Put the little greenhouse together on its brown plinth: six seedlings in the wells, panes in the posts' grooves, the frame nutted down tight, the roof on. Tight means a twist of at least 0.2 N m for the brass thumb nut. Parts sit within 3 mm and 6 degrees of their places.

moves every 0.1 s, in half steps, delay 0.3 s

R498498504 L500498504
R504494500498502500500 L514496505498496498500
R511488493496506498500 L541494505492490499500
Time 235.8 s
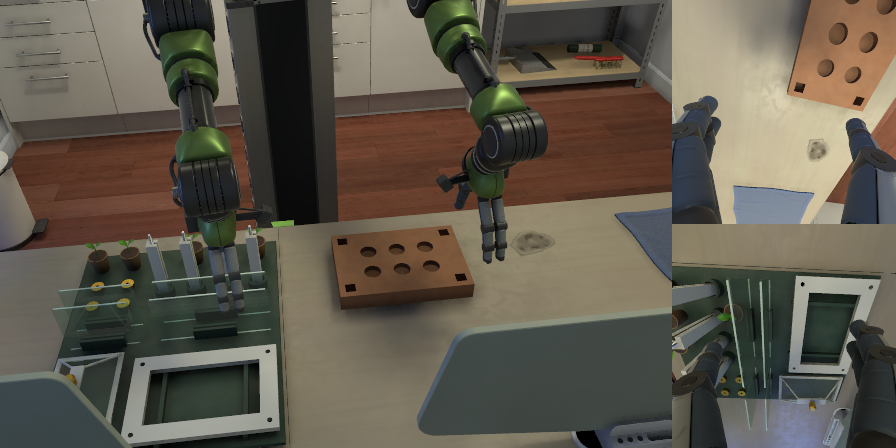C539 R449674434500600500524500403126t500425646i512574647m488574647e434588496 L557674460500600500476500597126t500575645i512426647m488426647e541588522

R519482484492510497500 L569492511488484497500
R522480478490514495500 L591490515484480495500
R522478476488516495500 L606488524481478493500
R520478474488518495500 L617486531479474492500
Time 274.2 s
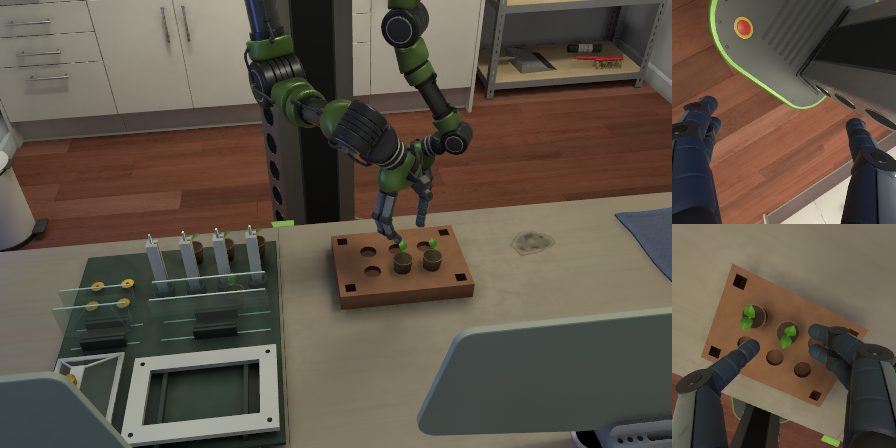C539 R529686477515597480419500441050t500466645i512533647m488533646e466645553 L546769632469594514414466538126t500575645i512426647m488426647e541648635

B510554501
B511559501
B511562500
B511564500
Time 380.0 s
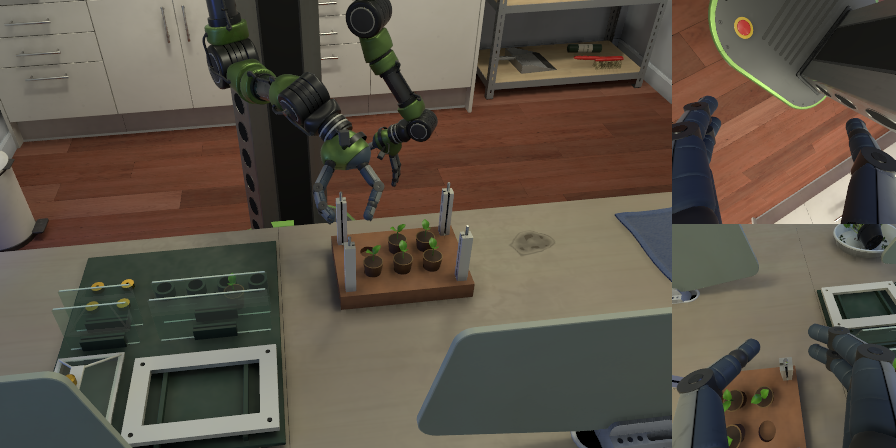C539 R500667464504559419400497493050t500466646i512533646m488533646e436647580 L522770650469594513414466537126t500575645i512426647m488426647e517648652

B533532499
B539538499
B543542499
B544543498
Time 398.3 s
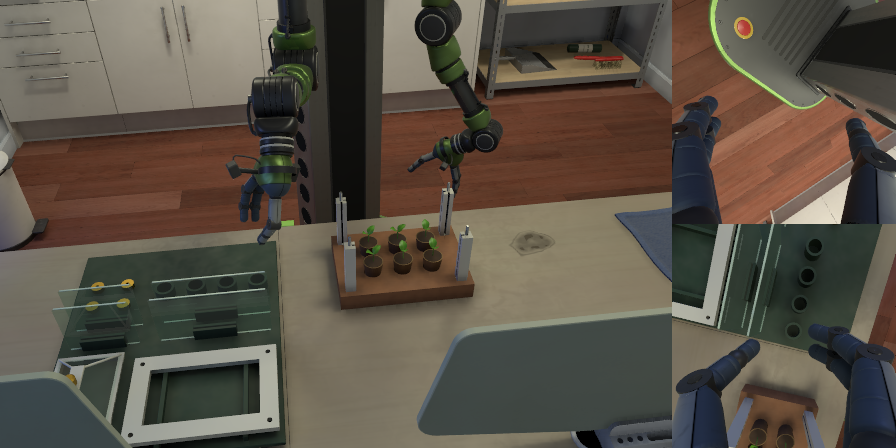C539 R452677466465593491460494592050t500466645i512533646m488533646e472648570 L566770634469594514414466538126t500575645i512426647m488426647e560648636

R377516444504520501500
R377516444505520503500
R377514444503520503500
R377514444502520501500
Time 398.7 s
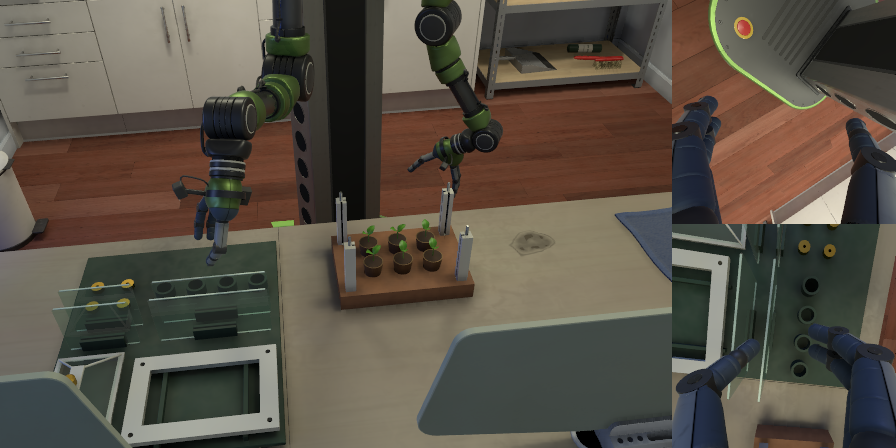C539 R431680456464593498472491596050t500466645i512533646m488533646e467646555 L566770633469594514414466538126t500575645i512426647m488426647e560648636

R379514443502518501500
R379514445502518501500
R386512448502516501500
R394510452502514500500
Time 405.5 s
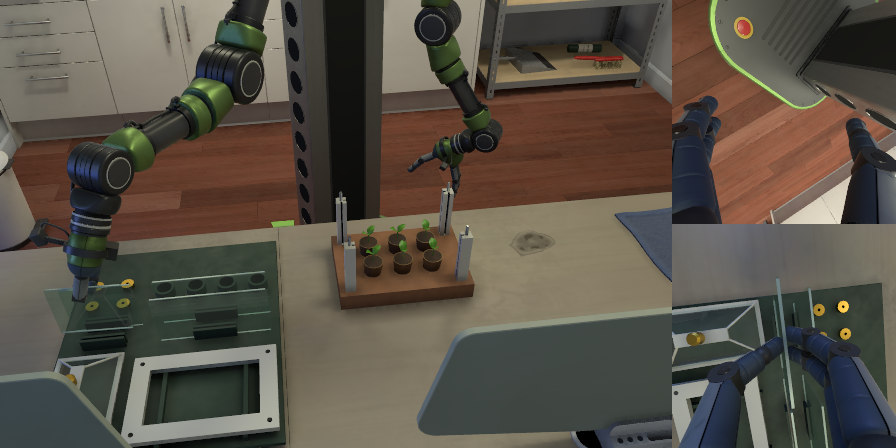C539 R387678435464593511494486599000t500493645i512508646m488507647e445627523 L566770633469594514414466538126t500575645i512426647m488426647e561648636

R602424545502458500500
R616444552502454500500
R620462553502452500500
R620474553502452500500
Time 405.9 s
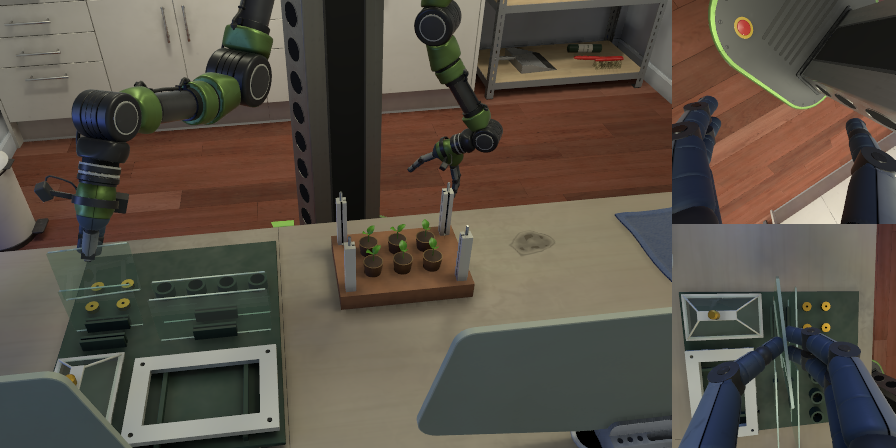C539 R398660440463593504478487597000t500493645i512508646m488507647e450633529 L566770633469594514414466538126t500575645i512426647m488426647e561648636

R618480552501452498500
R615484550501452498500
R613486551502452500500
R611486549502452500500
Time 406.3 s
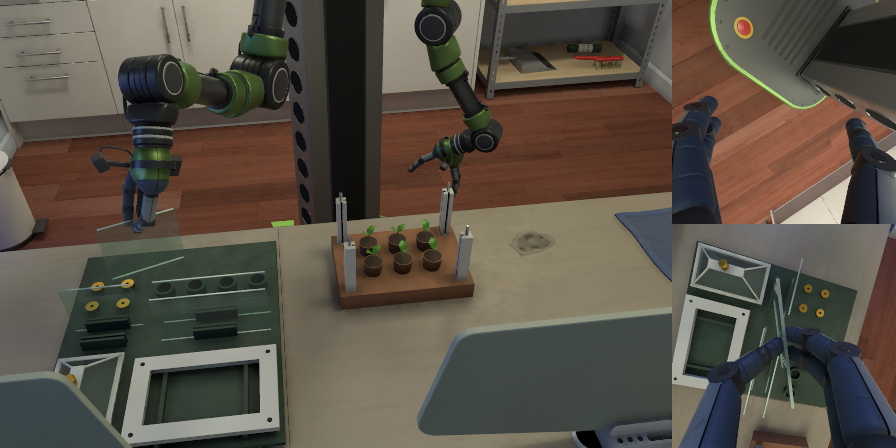C539 R418655448463593494452486586000t500493645i512508646m488507647e458639539 L566770633469594514414466538126t500575645i512426647m488426647e560648636

R611486549502452500500
R611486549501452498500
R611488549501450498500
R611488549500450498500
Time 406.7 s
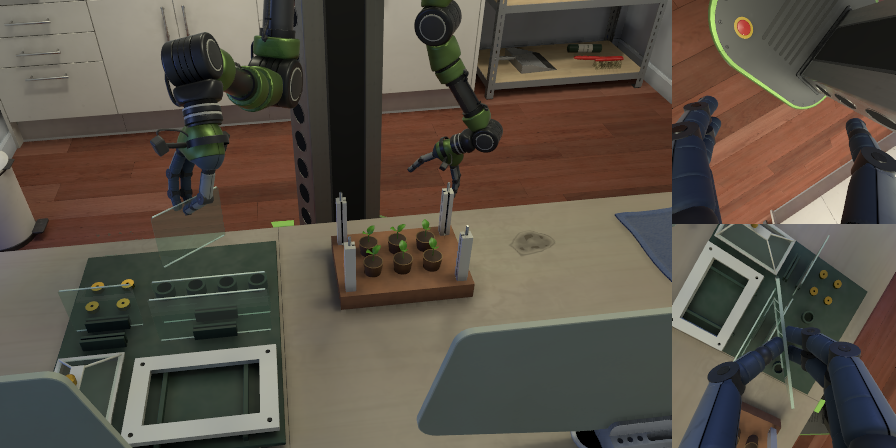C539 R437652456465592484430485570000t500493645i512508646m488507647e464643548 L566770633469594514414466538126t500575645i512426647m488426647e560648636

R611486549500450500500
R613486549502452500500
R615486550502452500500
R618486552501452498500
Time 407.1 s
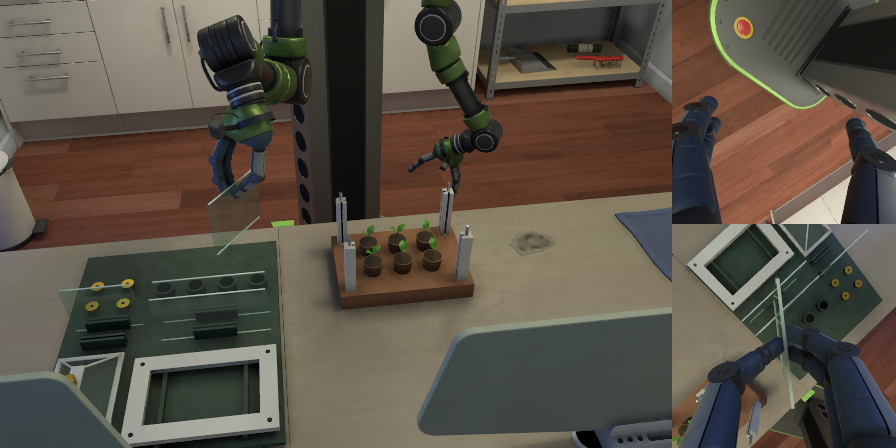C539 R456650464471592475413486546000t500493645i512508646m488507647e469646555 L566770633469594514414466538126t500575645i512426647m488426647e561648636

R622486553501452498500
R624486554500452498500
R622492553500456500500
R613504549502462500500
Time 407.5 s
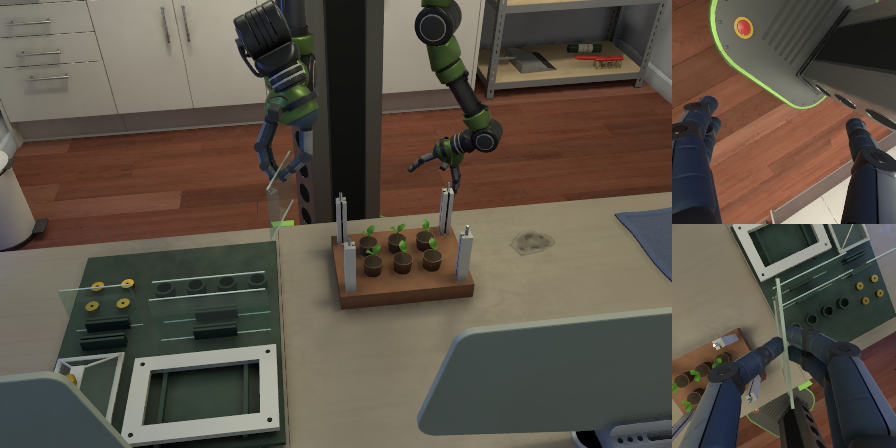C539 R476648472479593468403485520000t500493645i512508646m488507647e472647561 L566770633469594514414466538126t500575645i512426647m488426647e561648636

R585522537502472500500
R555536524501484498500
R526532512
hold
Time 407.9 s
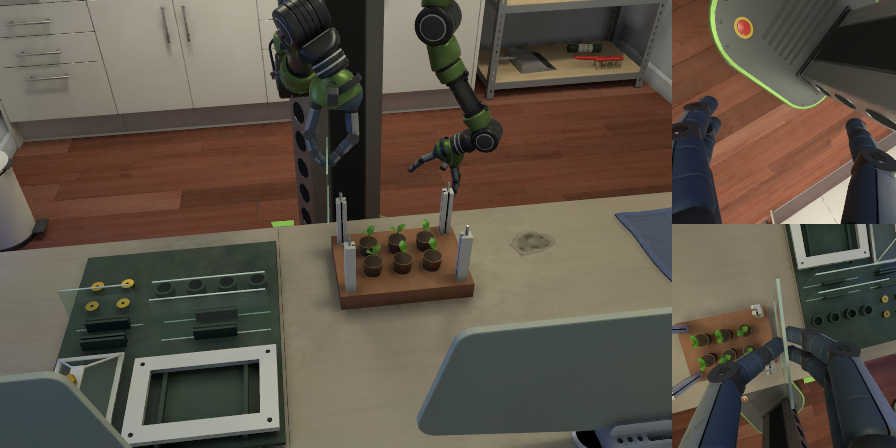C539 R495648480486593465401484498000t500493645i512508646m488507647e474647565 L566770634469594514414466538126t500575645i512426647m488426647e560648636

R503506503
hold
hold
hold
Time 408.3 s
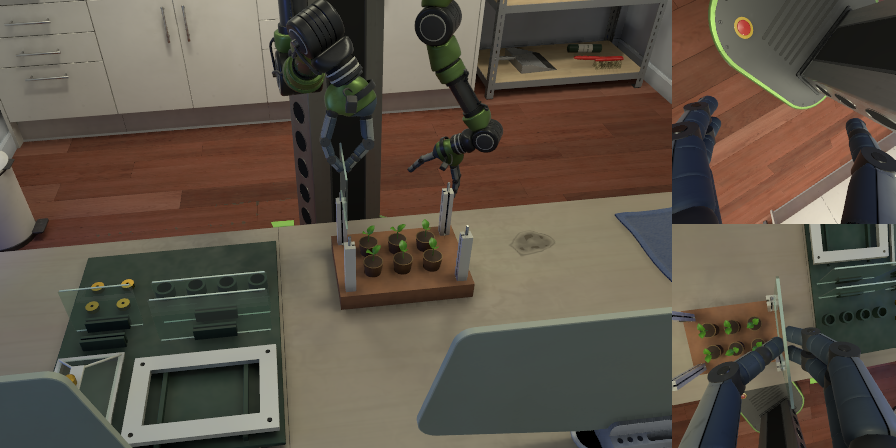C539 R498652481488593465401485495000t500493645i512508646m488507647e474648569 L566770634469594514414466538126t500575645i512426647m488426647e560648636

R499506502500496500500
R498512500502494500500
R498522500
R500526500
R500526502
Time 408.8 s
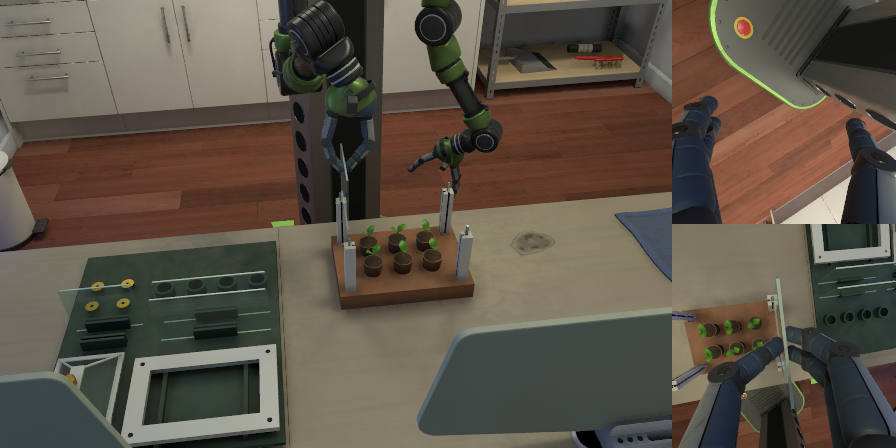C539 R499653481489593465401485494000t500493645i512508646m488507647e474648569 L566770634469594514414466538126t500575645i512426647m488426647e561648636

R499520502
R499512502
hold
hold
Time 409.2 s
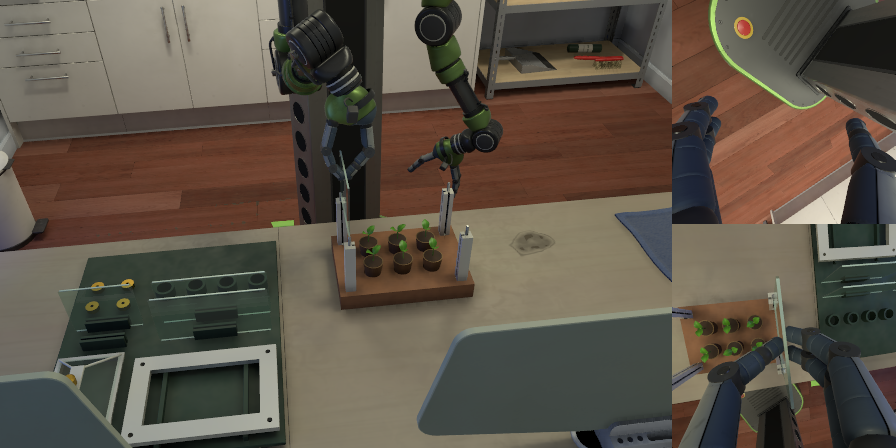C539 R499657481489593465401486492000t500493645i512508646m488507647e474648571 L566770633469594514414466538126t500575645i512426647m488426647e560648636

hold
hold
hold
hold
R499500502t500514493m500486493
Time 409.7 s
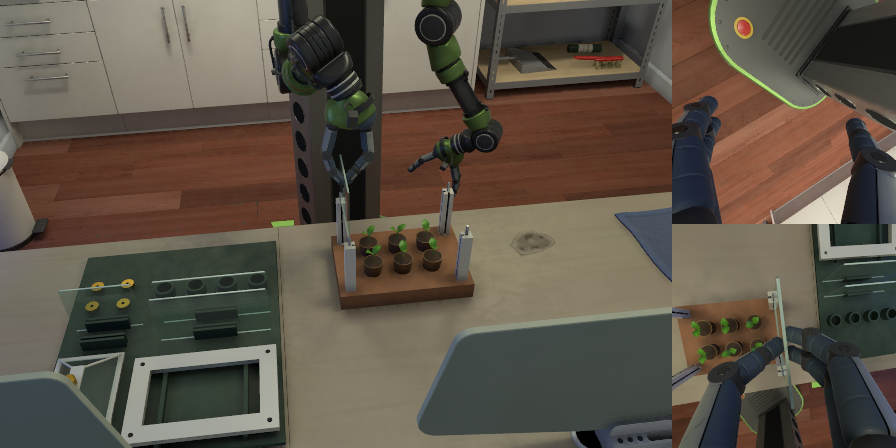C539 R499658481489593465401486492000t500493645i512508646m488507647e474648572 L566770634469594514414466538126t500575645i512426647m488426647e561648636

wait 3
R499500502
R499502502
R499504502
R499506502
R499506502
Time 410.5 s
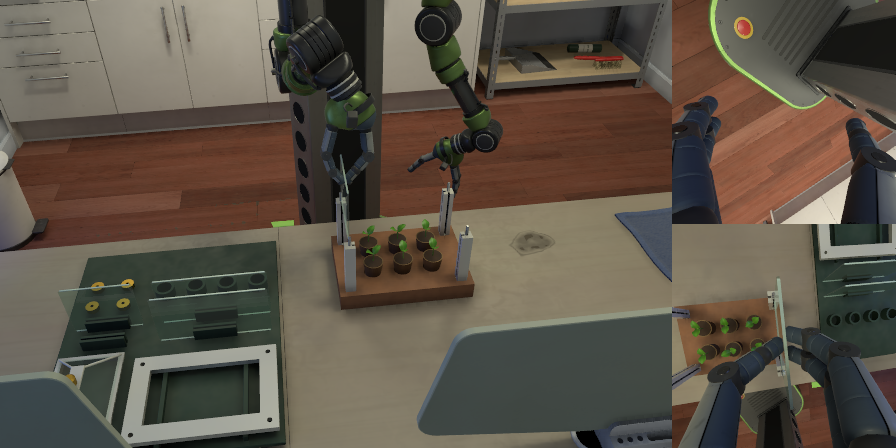C539 R499659481489593465401486492000t500493645i512508646m488507647e473648572 L566770634469594514414466538126t500575645i512426647m488426647e561648636

R500508502
R500508502
R500508502
hold
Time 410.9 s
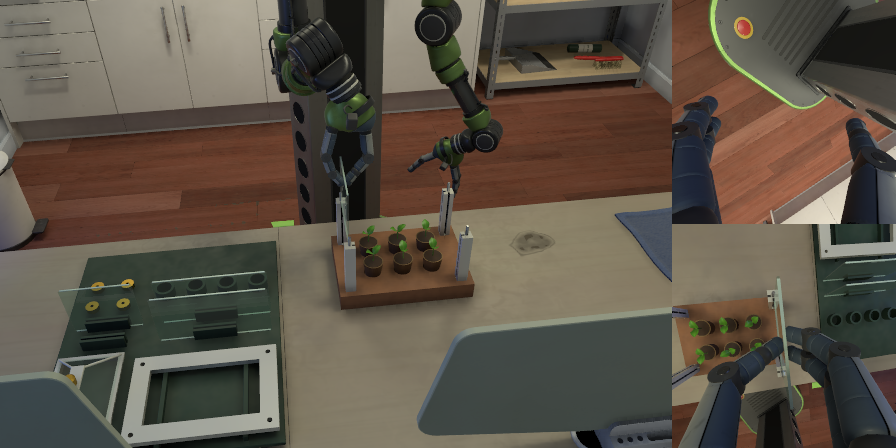C539 R498660481489593465401486492000t500493645i512508646m488507647e473648573 L566770634469594514414466538126t500575645i512426647m488426647e561648636

hold
R498498500
hold
hold
